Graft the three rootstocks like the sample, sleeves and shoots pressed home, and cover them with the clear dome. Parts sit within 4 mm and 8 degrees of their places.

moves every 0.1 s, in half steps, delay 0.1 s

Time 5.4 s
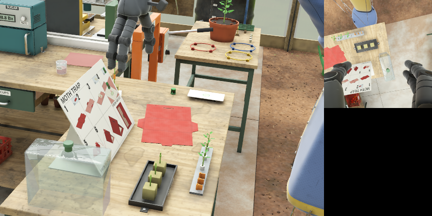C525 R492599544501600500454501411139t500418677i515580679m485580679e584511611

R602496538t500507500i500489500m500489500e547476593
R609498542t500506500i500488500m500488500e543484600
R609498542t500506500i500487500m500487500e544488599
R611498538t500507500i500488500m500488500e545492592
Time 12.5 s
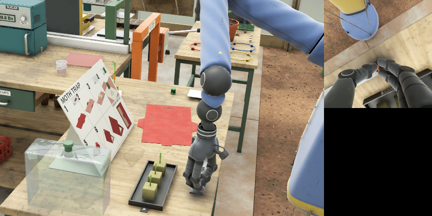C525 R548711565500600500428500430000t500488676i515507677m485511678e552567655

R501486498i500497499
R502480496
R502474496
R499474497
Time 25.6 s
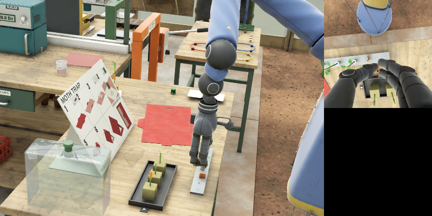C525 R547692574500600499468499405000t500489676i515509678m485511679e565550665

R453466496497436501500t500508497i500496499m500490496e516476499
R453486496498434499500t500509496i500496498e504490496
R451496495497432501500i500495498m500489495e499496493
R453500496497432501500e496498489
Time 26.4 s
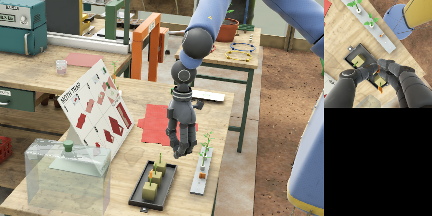C525 R527686573503600496559495419000t500489676i515508677m485511678e568543661

R451506495497432501500e486496466
R454510494497434501500e484498461
R455514495500434500500
R462510496500444500500
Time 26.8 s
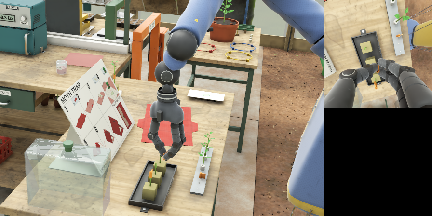C525 R517688573506600496590493456000t500489676i515508677m485511678e566541654

R469502495500454500500
R479500498499470502500
R492498498499484502500
R498498499t500507497i500498500m500490496
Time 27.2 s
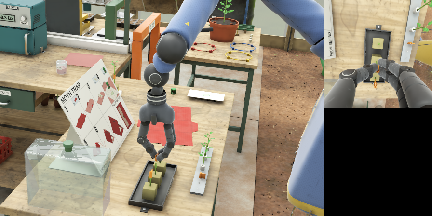C525 R511689573507600498598493483000t500489676i515508677m485511678e564541647

Rt500506498i500499500m500491497
hold
hold
R502502496502496501500t500506497
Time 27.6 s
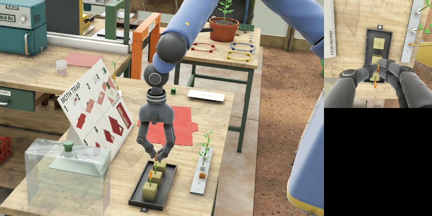C525 R511689573507600498599493485000t500489677i515509678m485511679e564541647

R502506496502492501500
R502508496500488500500
R499508497500488500500
R501510498e495502488
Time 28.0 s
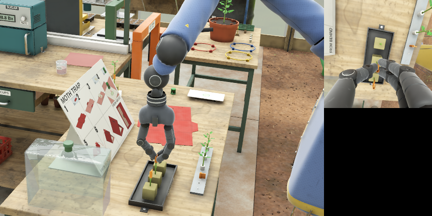C525 R511691573507600498599493491000t500489676i515509678m485511679e563541645

R501510498e494504490
R502506496e495508497
R501504498
R501502498
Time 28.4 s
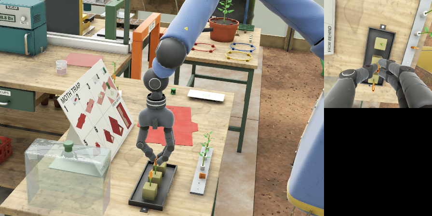C525 R511693573507600499600493493000t500489676i515509678m485511679e563541644

hold
hold
hold
R501502498
R501506498
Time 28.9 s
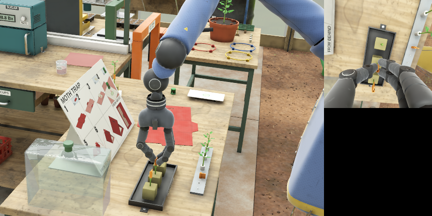C525 R511693573507600499600493493000t500489676i515509678m485511679e562541644

R502510496
R502508496
R501506498
R501506498t500507497i500497498m500490495
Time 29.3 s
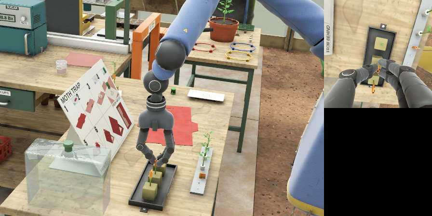C525 R511695573507600499600493493000t500489676i515509678m485511679e562542644

Rt500508497i500496498m500489495
hold
Rt500508497
Rt500506498i500498500m500492497
R502502496t500502499i500499500m500497499
R502500496t500499500i500501500m500501500
R502498496t500498500i500502500m500502500
Rt500497500i500503500m500503500
R502494496t500496500i500504500m500504500
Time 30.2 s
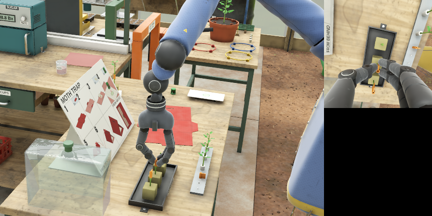C525 R511695573507600499600493493001t500488676i515510678m485513678e562542644

R502484496t500491500i500510500m500508500
R505460498500506500500i500508500m500506500
R509436500500514500500
R518414505500530500500e539460524
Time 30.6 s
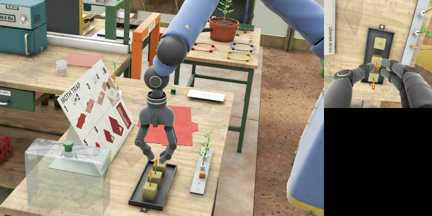C525 R512689572507600498599493490017t500480676i515518678m485519678e563541645

R526406506500544500500t500496501i500505501m500504500
R533416506500556500500
R538436506501564498500i500504500
R539464506501568498500e522498545
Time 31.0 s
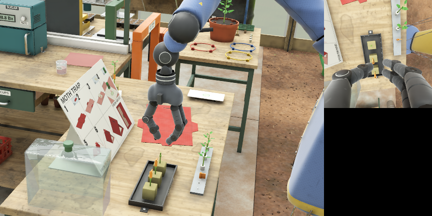C525 R517672574505600496591494458024t500476677i515523678m485523678e573532653

R538484506503568499500t500499500
R539494506503568499500
R538498504502568501500
R539498506502568501500e509514536
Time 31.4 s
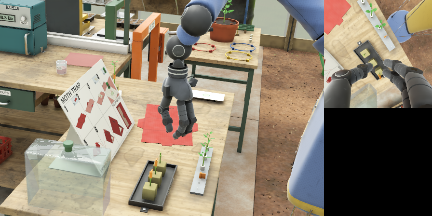C525 R525669576503600496560495420026t500475677i515524678m485523678e577533662

R539498506501566498500e510510530
R539498506501568498500e509510527
R538500506503566499500e507512526
R538500504503566499500e506512523
